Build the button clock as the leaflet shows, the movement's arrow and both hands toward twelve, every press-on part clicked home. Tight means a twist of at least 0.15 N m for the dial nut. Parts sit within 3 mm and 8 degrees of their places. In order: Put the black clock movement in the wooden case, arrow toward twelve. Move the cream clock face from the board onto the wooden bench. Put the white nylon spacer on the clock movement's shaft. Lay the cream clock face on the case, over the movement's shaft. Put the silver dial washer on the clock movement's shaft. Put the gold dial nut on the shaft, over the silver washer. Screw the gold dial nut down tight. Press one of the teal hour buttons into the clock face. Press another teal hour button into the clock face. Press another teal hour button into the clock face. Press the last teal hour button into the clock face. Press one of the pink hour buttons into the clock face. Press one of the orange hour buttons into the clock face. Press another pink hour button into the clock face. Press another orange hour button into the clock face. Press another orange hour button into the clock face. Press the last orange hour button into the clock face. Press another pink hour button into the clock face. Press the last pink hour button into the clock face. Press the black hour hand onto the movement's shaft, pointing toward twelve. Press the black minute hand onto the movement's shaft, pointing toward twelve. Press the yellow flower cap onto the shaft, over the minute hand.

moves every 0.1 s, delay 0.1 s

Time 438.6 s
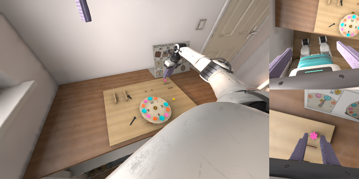C543 R569622413493599514591500542035e584554330 L465507287500600500579500561128e438471224

R500505500
R500511500500499500500
R500516500
R500518500
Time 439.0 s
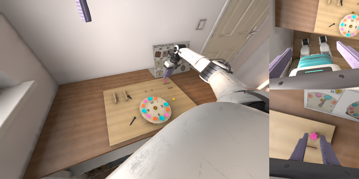C543 R569625413494599514591500542035e584555330 L465507287500600500579500561128e438471224

R500514500
R500508500
hold
hold
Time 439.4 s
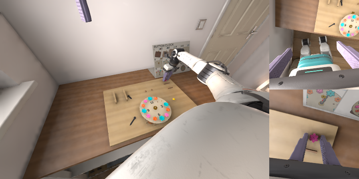C543 R569631413494599514591500542035e582557330 L465507287500600500579500561128e438471224

R500500500500500500480
hold
hold
hold
